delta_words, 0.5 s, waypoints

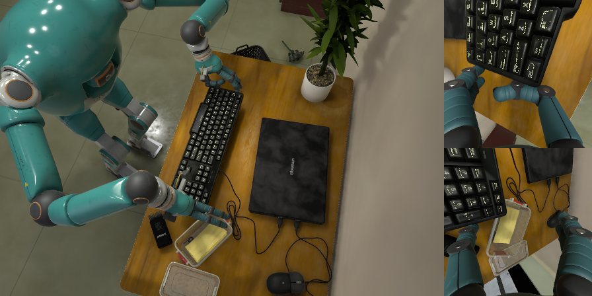R -69 907 226, 51 86 -5, 80 -50 -33, 126, tips 0 -76 144, 12 74 147, -12 74 147. L -21 972 679, 34 91 -24, -92 37 11, 28, tips 0 -20 104, 12 -63 147, -12 -66 147. Camera 1037, -1 91 42, 100 2 0

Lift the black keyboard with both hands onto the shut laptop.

R right 89 up 14 near 6 cw 4 tipright 14t500503501 L right 85 up 1 near 29 cw 2 tipright 1 close 15i500509502m500500500
